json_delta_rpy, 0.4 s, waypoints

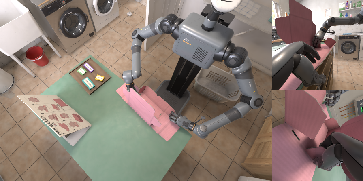R 521 -194 26, 46 -5 -89, 11 99 1, 0, tips 16 39 122, 24 52 125, 6 52 124, -13 52 120. L 413 139 42, -35 -63 -70, -50 75 -43, 46, tips 17 -16 123, 26 -78 124, 6 -78 124, -15 -79 121. Base. Camera 834 98 1124, -33 -26 -91, -61 79 -1

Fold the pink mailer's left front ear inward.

{"right": {"position": {"x": 0.2, "y": -2.2, "z": -13.2}, "rotation": {"roll": -0.2, "pitch": 1.0, "yaw": 0.0}, "thumb": {"thumb_x": 4.4, "thumb_y": 22.7, "thumb_z": -9.8}, "index": {"index_x": -1.0, "index_y": -16.5, "index_z": -7.2}, "middle": {"middle_x": 0.0, "middle_y": -4.9, "middle_z": -2.1}, "ring": {"ring_x": 0.0, "ring_y": -0.9, "ring_z": -0.2}}, "left": {"position": {"x": 26.8, "y": -32.7, "z": 19.6}, "rotation": {"roll": -0.9, "pitch": -6.1, "yaw": -1.3}, "thumb": {"thumb_x": 0.5, "thumb_y": -0.2, "thumb_z": 0.0}, "index": {"index_x": -0.5, "index_y": -0.1, "index_z": 0.0}, "middle": {"middle_x": 0.0, "middle_y": -0.3, "middle_z": 0.2}, "ring": {"ring_x": -0.4, "ring_y": 0.2, "ring_z": 0.0}}}
